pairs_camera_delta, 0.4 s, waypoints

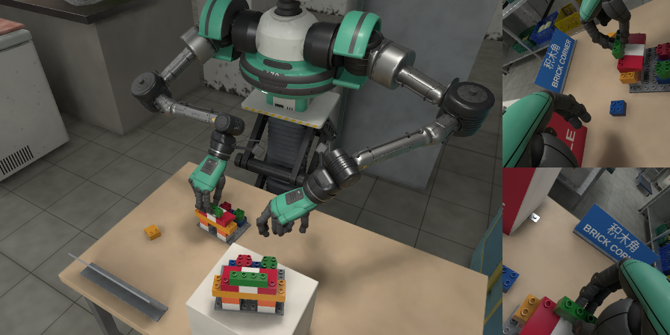R -103 102 984, -1 77 63, -57 52 -64, 10, tips 15 35 124, 23 60 125, 7 59 125, -10 43 56, -22 42 51. L 78 145 872, 1 77 64, 100 -3 2, 70, tips 15 -4 124, 23 -89 125, 6 -90 125, -10 -40 66, -21 -39 60. Base. Camera 812, 0 -78 -63

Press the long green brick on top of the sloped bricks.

R: position x=+0 y=+2 z=+3 rotation rx=-1.6 ry=+0.1 rz=-0.6 grip=-10 thumb thumb_x=+2 thumb_y=+28 thumb_z=-13 index index_x=-2 index_y=-14 index_z=-5 middle middle_x=-1 middle_y=-16 middle_z=-8 ring ring_x=+0 ring_y=+0 ring_z=+0 little little_x=+0 little_y=+0 little_z=+0 | L: position x=-1 y=+1 z=+0 rotation rx=+0.0 ry=+0.3 rz=+0.1 grip=+1 thumb thumb_x=+0 thumb_y=+0 thumb_z=+0 index index_x=+0 index_y=+0 index_z=+0 middle middle_x=+0 middle_y=+0 middle_z=+0 ring ring_x=+0 ring_y=+0 ring_z=+0 little little_x=+0 little_y=+0 little_z=+0 | base forward=+0 left=+0 turn_left=+0.0
